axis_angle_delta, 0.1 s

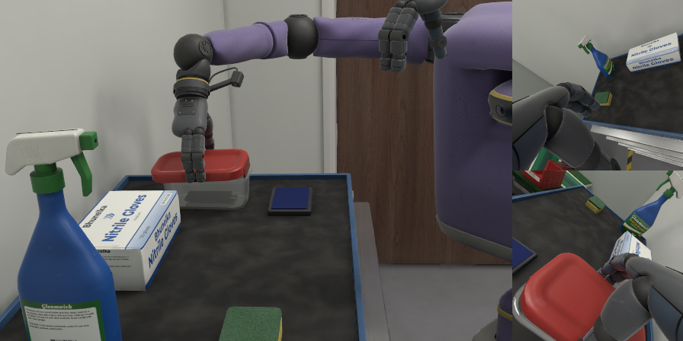R 593 -391 1041, -9 -1 -100, 75 66 -7, 83, tips 17 -16 102, 26 94 106, 7 94 106. L 468 -28 1248, 0 0 -100, -100 0 0, 83, tips 17 11 104, 26 -92 107, 7 -92 107. Camera 1153 491 1391, -57 -75 -34, -78 62 -5

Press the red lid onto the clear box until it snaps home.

right position: -0.5 0.1 -0.4; rotation: -0.37 0.92 -0.12 0.5; gripper: 7.9; thumb: -0.1 0.6 0.2; index: 0.0 -1.0 0.2; middle: 0.0 -0.6 0.1
left position: 0.0 0.0 0.0; rotation: -0.65 -0.75 -0.14 0.1
